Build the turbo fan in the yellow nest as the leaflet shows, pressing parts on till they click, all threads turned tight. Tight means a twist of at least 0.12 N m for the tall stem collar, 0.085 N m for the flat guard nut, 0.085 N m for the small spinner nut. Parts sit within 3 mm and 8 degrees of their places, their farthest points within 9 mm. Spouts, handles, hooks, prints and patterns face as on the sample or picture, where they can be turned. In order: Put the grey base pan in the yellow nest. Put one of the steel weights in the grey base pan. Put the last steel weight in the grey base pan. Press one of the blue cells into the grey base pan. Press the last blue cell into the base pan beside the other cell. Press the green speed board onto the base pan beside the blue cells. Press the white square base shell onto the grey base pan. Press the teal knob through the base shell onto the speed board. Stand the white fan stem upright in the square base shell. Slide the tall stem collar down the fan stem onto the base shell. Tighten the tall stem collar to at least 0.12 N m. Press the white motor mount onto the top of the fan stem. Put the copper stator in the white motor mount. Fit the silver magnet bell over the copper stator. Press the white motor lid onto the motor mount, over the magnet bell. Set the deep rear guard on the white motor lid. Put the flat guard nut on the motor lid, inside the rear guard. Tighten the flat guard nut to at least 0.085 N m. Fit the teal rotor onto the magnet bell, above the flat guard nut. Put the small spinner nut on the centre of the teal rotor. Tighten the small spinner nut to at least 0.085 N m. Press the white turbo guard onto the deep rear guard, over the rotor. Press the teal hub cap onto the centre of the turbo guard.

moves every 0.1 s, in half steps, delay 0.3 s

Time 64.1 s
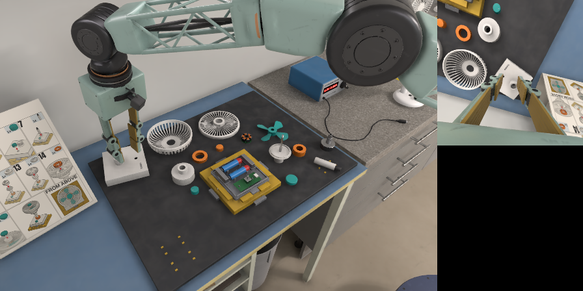C544 R433646401490599507436498423044e556551362

R489504504
hold
R496502502
hold
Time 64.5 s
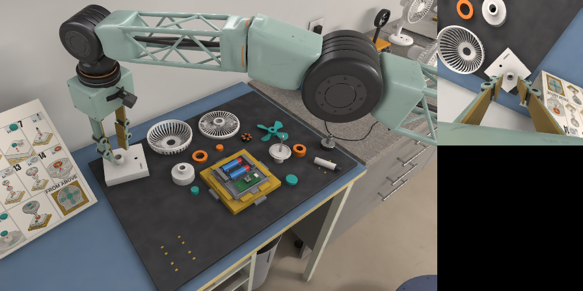C544 R426647402487599508448500415044e551569363

hold
hold
hold
hold
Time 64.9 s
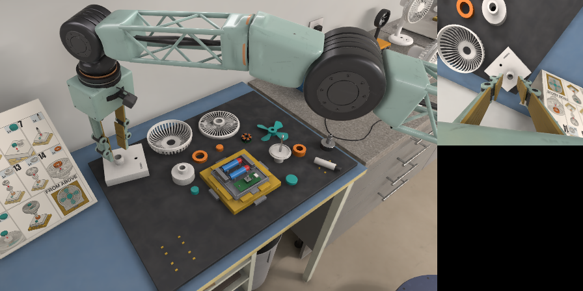C544 R426647402487599508447500415044e551568363

R500516500
R502530501
R502540501
R500534500
R500526500
